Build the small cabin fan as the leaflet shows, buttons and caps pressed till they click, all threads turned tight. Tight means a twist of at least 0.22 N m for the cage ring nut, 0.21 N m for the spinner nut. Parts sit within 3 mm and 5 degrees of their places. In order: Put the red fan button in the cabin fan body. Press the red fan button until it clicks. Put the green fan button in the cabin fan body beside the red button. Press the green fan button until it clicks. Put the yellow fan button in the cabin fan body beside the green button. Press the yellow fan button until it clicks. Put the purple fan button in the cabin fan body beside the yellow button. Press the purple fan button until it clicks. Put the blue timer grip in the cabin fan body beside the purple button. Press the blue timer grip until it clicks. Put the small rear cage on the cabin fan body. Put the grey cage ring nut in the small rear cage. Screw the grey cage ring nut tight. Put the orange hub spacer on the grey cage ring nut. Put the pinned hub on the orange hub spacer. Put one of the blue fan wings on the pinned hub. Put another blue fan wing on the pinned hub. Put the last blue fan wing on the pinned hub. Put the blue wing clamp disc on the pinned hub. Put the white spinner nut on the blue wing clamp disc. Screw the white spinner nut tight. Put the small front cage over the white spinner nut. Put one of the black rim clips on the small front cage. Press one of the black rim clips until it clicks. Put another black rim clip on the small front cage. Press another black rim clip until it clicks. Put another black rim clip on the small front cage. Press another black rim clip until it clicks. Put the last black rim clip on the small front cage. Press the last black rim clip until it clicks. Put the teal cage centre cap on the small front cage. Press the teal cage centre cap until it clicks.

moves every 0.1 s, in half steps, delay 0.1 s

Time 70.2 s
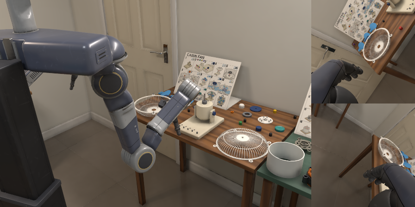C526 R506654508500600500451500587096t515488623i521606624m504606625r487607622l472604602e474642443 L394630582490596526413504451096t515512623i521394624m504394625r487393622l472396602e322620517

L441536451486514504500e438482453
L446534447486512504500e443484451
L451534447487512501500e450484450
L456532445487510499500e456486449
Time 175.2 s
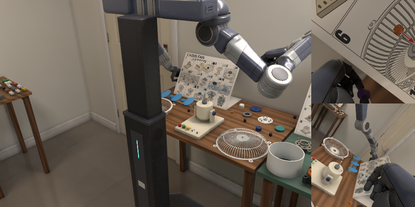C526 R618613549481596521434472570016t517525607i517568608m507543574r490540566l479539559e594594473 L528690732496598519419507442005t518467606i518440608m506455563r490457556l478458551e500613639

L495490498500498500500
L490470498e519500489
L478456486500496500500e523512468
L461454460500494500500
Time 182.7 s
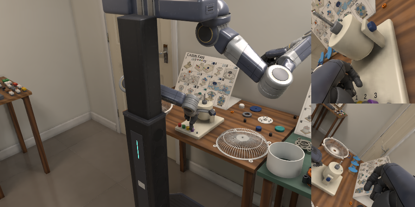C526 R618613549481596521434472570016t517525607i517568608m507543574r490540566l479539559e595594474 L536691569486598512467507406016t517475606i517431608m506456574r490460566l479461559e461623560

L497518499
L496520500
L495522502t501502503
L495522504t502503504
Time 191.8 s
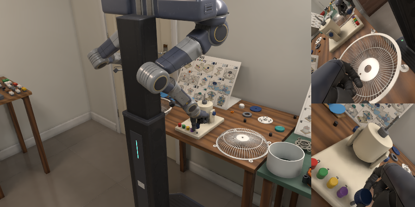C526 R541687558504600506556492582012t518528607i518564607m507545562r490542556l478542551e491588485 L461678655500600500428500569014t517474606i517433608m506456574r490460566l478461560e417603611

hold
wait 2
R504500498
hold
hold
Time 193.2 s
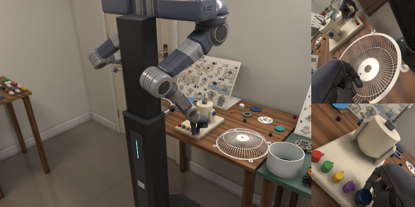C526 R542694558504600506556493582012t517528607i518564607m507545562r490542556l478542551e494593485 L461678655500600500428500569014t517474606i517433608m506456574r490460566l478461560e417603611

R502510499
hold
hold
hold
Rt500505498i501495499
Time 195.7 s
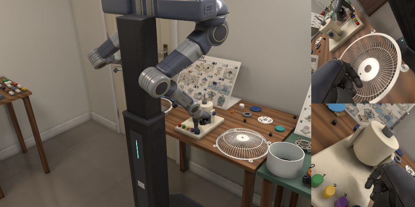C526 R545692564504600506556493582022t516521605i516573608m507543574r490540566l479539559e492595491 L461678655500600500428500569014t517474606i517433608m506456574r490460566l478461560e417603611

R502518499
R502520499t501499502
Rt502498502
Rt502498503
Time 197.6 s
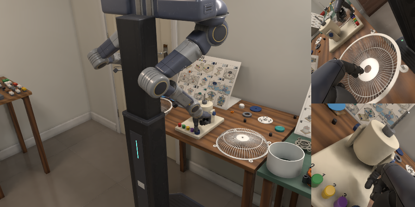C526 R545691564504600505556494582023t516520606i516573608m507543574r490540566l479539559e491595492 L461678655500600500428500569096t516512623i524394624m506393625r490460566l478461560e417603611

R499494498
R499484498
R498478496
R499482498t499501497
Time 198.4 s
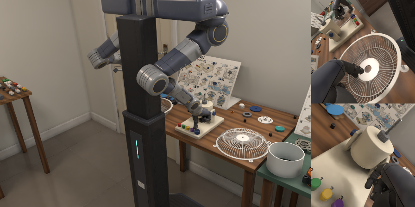C526 R545687564504600506556493582023t517520607i516573608m507543574r490540566l479539559e490592490 L461678655500600500428500569096t516512623i524394624m506393625r490460566l478461560e417603611

Rt500501500
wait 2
Rt500499501i500502502m500500501
Rt501494509i500509511m499502514
Rt501483516i503521517m498514535
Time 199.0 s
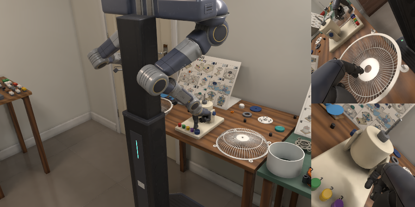C526 R545687564504600506556492582030t517517613i516580616m506543583r490540566l479539559e490592490 L461678655500600500428500569096t516512623i524394624m506393625r490460566l478461560e417603611

Rt499473515i503527513m499544547
Rt500475507i506518505m501554534
Rt497481500i505506500m502547514
Rt498490498i504503499m501525502
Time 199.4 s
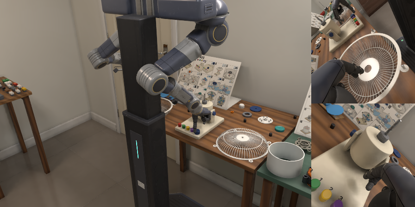C526 R545687564504600506556493582092t517491624i522600626m506596625r490540566l479539559e490592490 L461678656500600500428500569096t516512623i524394624m506393625r490460566l478461560e417603611

hold
hold
hold
hold
hold
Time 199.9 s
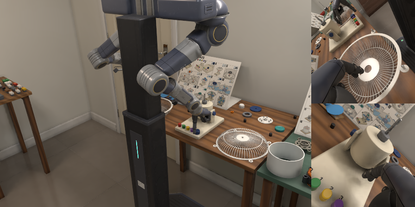C526 R545687564504600506556492582096t515488623i524604625m506606626r490540566l479539559e490592490 L461678655500600500428500569096t516512623i524394624m506393625r490460566l478461560e417603611

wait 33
R499498498500498500500t500503501i500499500
R494484496500492500500t500514502i500491501m500491500
R486472498498484501500t500517501i500489500m500488499
R465472511498472501500m500489499
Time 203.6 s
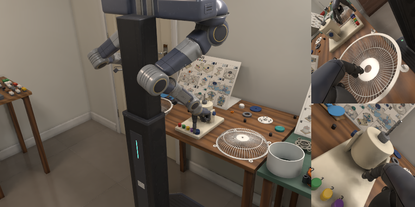C526 R543684563504600506551493586082t515500625i523595626m506598625r490540566l479539559e491591487 L461678655500600500428500569096t516512623i524394624m506393625r490460566l478461560e417603611

R446476526499462503500t500510500i500492499m500488500e518500470
R436482543498452501500t500514500i500489500m500488501e521516482
R434486558498448501500t500515500i500488500m500488500e526534495
R438490567498446501500t500512500i500488500m500488500e532552508
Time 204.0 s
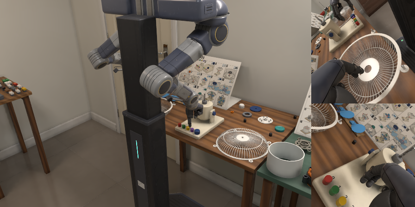C526 R531680571502600505524494597057t515513625i523584625m506585626r490540566l479539559e496594483 L461678655500600500428500569096t516512623i524394624m506393625r490460566l478461560e417603611

R442492571498446501500t500509500i500488500m500488500e537566521
R449492577498446501500t500507500i500488500m500488500e544576535
R452490580498446501500t500501500i500499500m500499500e554584548
R453492582498446501500t501508498i500496499m500496499r500500498l500500499e567590562
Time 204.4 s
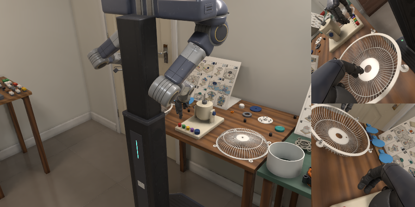C526 R517678589500600503478497597031t515524625i523570625m506571625r490540566l479539559e505609491 L461678655500600500428500569096t516512623i524394624m506393625r490460566l478461560e417603611

R457494582498448501500t500500499i500499500m500499500r500500501l500499500e579588575
R464494577500452500500t500506499i500494500m500494499r500500499l500500499e586578582
R469498568500456500500t499498501i500498500m500498500r500500501l500500501e573558586
R475506557498462501500t500503500m500498500l500501500e543534582
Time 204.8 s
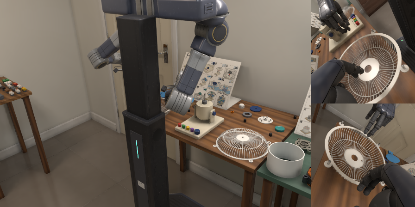C526 R509677604501600502447499585024t515528623i523567625m506568625r490540565l479539559e521626508 L461678656500600500428500569096t516512623i524394624m506393625r490460566l478461560e417603611

R481510546499470503500t500498501i500501500m500500501l500500501e516514572
R486514532501478502500e504504553
R493518518501484502500e500502535
R497512508501490502500e499502518
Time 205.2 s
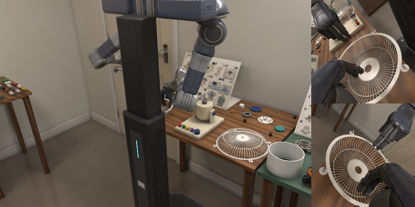C526 R505680613501600500430500571025t515527624i523567625m506567626r490540566l478539560e522627520 L461678656500600500428500569096t516512623i524394624m506393625r490460566l478461560e417603611

hold
hold
hold
hold
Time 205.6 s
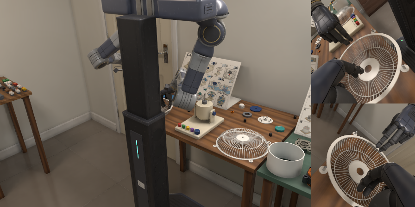C526 R504681614500600501428499569026t515527625i523567625m506567626r490540566l478539560e522628521 L461678656500600500428500569096t516512623i524394624m506393625r490460566l478461560e417603611

hold
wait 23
R502490499
R504482498499502498500
R502486499
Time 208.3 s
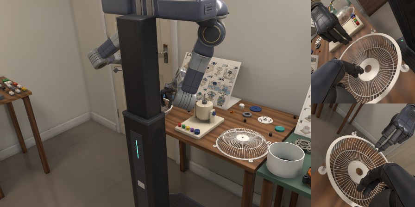C526 R505679614500600500428500570026t515527625i523567625m506567626r490540566l478539560e522627521 L461678656500600500428500569096t516512623i524394624m506393625r490460566l478461560e417603611

hold
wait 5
R498498496
hold
hold
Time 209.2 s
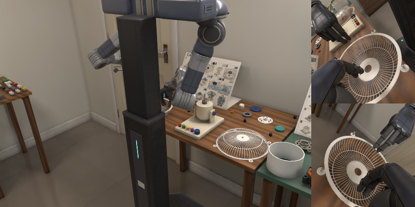C526 R504678614501600500428500570026t515527625i523567625m506567626r490540566l478539560e521627521 L461678656500600500428500569096t516512623i524394624m506393625r490460566l478461560e417603611

hold
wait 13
R502514499 L501514497
R502528499501498502500 L501528497500502500500
R502536499 L502534499
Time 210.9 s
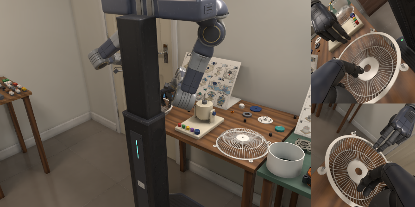C526 R505682614500600500428500569026t515527625i523567625m506567626r490540566l478539560e522627522 L462682655500600500428500570096t516512623i524394624m506393625r490460566l478461560e418604611

R501536497 L500534500
R501532497 L499530498
R501524497t500505500i500497500m500495500 L501524497t499491501i500504501m500504500
R501516497t500506500i500496500m500494500 L501514497t499490501i500505501m500505500
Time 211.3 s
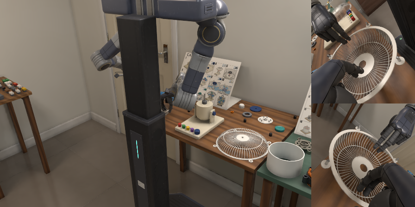C526 R505688614500600500428500569024t515527625i523567625m506566626r490540566l478539560e523628522 L461688656500600500428500570096t515510623i524396625m506394625r490460566l478461560e421607613

R501508497i500496500m500494500 L501508497t500491501i500506501m500505500
Rt500505500i500495500m500494500 Lt500493500i500505500m500505500
Rt500505500i500496500m500494500 Lt500493500i500504500m500505500
Rt500505500i500495500m500494499 Lt500493500i500504499m500505500
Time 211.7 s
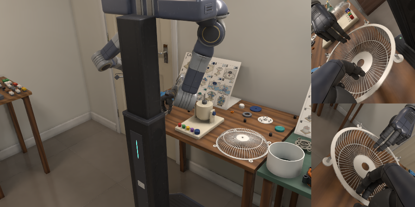C526 R505689614500600500428500569010t515534625i524561625m506558626r490540566l478539560e523628522 L462690656500600500428500570080t515498624i524403626m506401625r490460566l478461560e421607613

Rt500505500i500495500m500499499 Lt500493500i500504500m500505500
Rt500500499i500495500 Lt500493500i500505500m500505500
Rt500500499i500495500 Lt500494500i500506500m500505500
Rt500506498i500498499m500496499 Lt500495500m500505500
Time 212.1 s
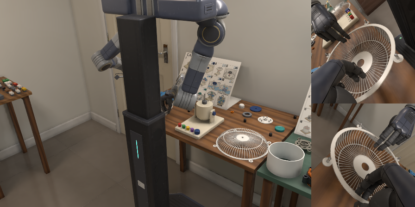C526 R505689614500600500428500569007t515535625i524556626m506558625r490540566l478539560e523628522 L462690656500600500428500570066t515490624i524410625m506408625r490460566l478461560e421607613

Rt501513496i499497498m500494498r500500498l501500498 Lt500496500i500505500m500505500
Rt501514496r500500497 Lt500496500i500506500m500505500
Ri499496498l501500497 Lt500497500i500506500m501505500
Rr500500497l501500497 Lt500497500i500505500m501505500
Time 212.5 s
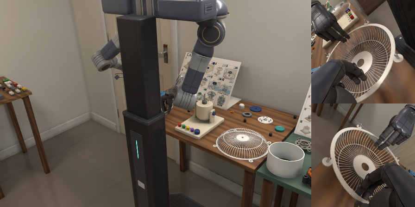C526 R505689614500600500428500569005t515537624i524557625m506556625r490540563l479539558e523628522 L462690656500600500428500570055t515485624i524417625m506414625r490460566l478461560e421607613

Rr500500497 Lt500497500i500505500m500505500
Rm499495498r500500497l500500498 L501498497t500497500i500505500m500505500
Rt501513496r500500497l500500498 Lt500497500i500505500m500505500
Ri499495499l500500498 Lt500497500i500505500m500505500
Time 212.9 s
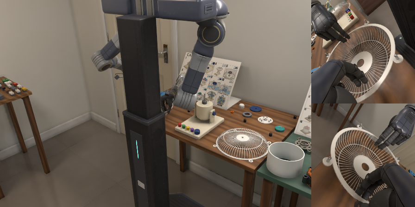C526 R505689614500600500428499569005t515537624i524556625m506556625r490540559l479539554e523628522 L462689656500600500428500570044t515482624i524423625m506421625r490460566l478461560e421607613

Rm500494498r500501497l500501498 Lt500497500i500505500m500505500
Rt501514496m500494497l500501498 Lt500497500i500505500m500505500
Ri499495498 Lt500497500i500505500m500505500
Rr499501499l500501499 Lt500497500i500505500m500505500
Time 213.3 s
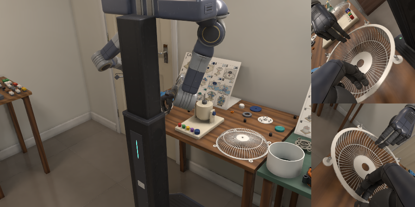C526 R505689614500600500428499569004t515537625i524556625m506556625r491541557l479540552e523628522 L462689656500600500428500570036t515479624i524429625m506426625r490460566l478461560e421607613

Rt502515495m500493497 Lt500497500i500505500m500505500
Ri499494498r499501499l500501499 Lt500497500i500505500m500505500
Rr500502499 Lt500497500i500505500m500505500
Rm499493497 Lt500496500i500505500m500505500
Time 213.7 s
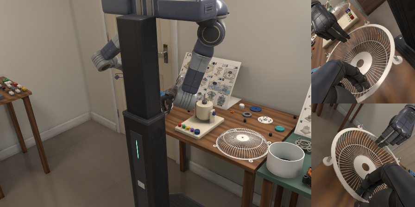C526 R505689614500600500428499569004t515537625i524556625m507556625r490542556l478541551e523628522 L462689656500600500428500570026t515475624i524435625m506433625r490460566l478461560e421607613

Lt500496500i500505500m500505500
Lt500496500i500505500m500505500
Lt500496500i500505500m500505500
Lt500496500i500505500m500505500
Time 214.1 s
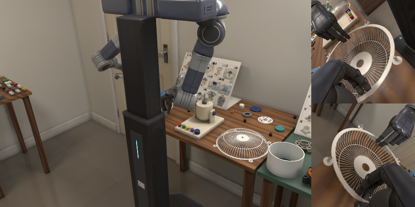C526 R505689614500600500428499569004t515537625i524556625m506556625r490543556l478541551e523628522 L462689656500600500428500570015t515470624i524441626m506439625r490460566l478461560e421607613

Lt500496500i500502500m500505500
Lt500496500i500500499m500505500
Lt500496500m500505500
Lt500496500m500505500
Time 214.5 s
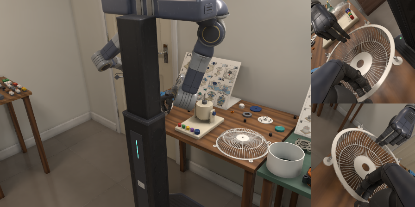C526 R505689614500600501428499569004t515537625i524557625m506556625r490543556l478541551e523628522 L462689656500600500428500570007t515466624i524442625m506444626r490460566l478461560e421607613

Lt500496500m500500499
Lt500497499m500503498
Lt500492497i499503499m499505497r500500498l501500498
Lt501488495i498506498m499509496r500500497
Lt501488495r500500497l501500497
Lt501488496r500500497l501500497
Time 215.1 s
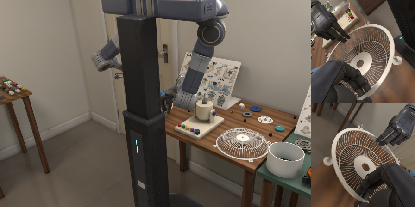C526 R505689614500600500428499569004t515537625i524557625m506556625r490543556l478541551e523628522 L462689656500600500428500570004t515463624i523443625m506445625r490460564l479461558e421607613

Lr500500497
Lr500500497l501500497
Lr500500497
Re513504501
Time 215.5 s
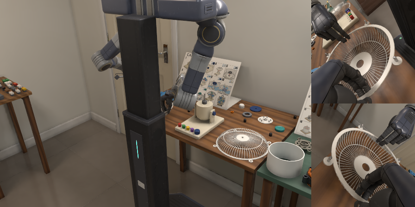C526 R505689614500600500428499569004t515537625i524557625m506556625r490543556l478541551e523628522 L462689656500600500428500570004t515463624i523443625m506445625r490460560l480461554e421607613

Re526508499 Lr500499497l500499498
Re528508499
R501490497 L501488497
R501474497 L500472496r499499499l500499499
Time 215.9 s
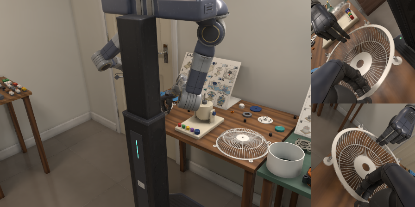C526 R505689614500600500428500569004t515537625i524557625m506556625r490543556l478541551e528629522 L462689656500600500429500570004t515463624i523443624m506445625r490460558l479460552e421607613

R506454493 L504454494
R514438487 L513436490
R525424482 L523422483t500488496r500499499l500499499
R534414478 L532412477
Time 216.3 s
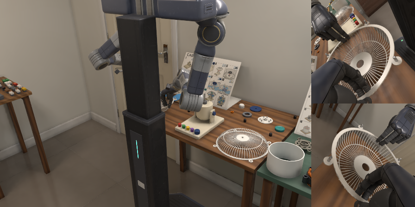C526 R508676612500600501428499569004t515537625i524557625m506556625r490543556l478541551e530630520 L465676654500600500429500570004t515463624i523443624m506445625r490459557l479459552e417603610

R539410474 L539410474
R544412470 L542412471498498501500r500498499
R551420467 L549418467
R558426463 L556426464e494490507
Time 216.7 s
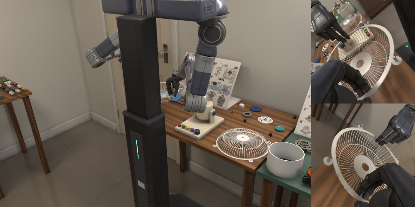C526 R518657607500600501428499569004t515537625i524557625m506556625r490543556l478541551e534631519 L474657648500600500428500569004t515463624i523443624m506445625r490457556l478458551e414601608

R565436458 L563434459
R571446453 L569442454
R577454451497498499500 L577452451
R580462449 L580460449502498499500
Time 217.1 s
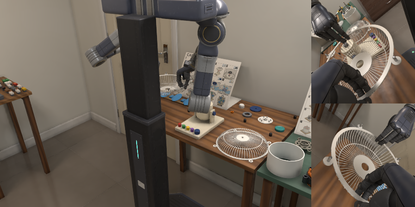C526 R533644598500600501428499569004t515537625i524557625m506556625r490543556l478541551e538632519 L489644639500600500428500569004t515463624i523443625m506445625r490457556l478458551e416601612

R581470447e540504491 L582468449
R583478446500498500500e563504479 L583476446
R588484446e580502467 L585482445
R587490444e591494449 L587488444
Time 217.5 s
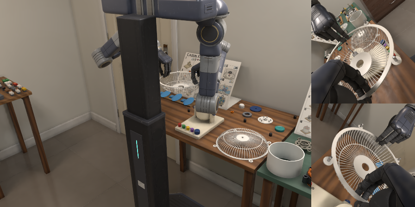C526 R554638586500600501427499568004t515537625i524557625m506556625r490543556l478541551e550632515 L510638626500600500428500569004t515463624i523443625m506445625r490457556l478458551e423606621

R586498442e595482432 L587494444
R587502444e591470423 L585498445500498500500
R580508449e576464425 L580508447
R571518453t502515495m499492496e556462429 L571518453
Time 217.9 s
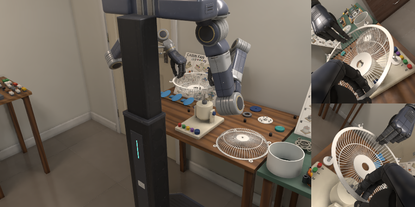C526 R571639576499600501427499568004t515537625i524557625m506556625r490543556l478541551e569627500 L527638616499600500427499568004t515463624i523443625m506445625r490457556l478458551e439613631

R547534468e532466440 L547534468
R520550485e504482463 L519550487
R501550497 L501554497e493522459
R496540500 L496544502e494522457
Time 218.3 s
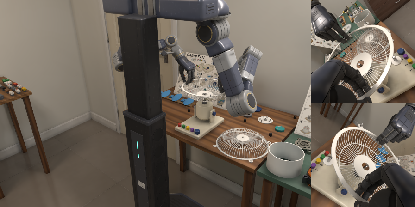C526 R578649572499600501427499568004t515537625i524556625m506556625r490543556l478541551e572622491 L533649612499600500427500568004t515463624i523443625m506445625r490457556l478458551e443617628

R496524500 L496528502e496510476
R500510500
hold
hold
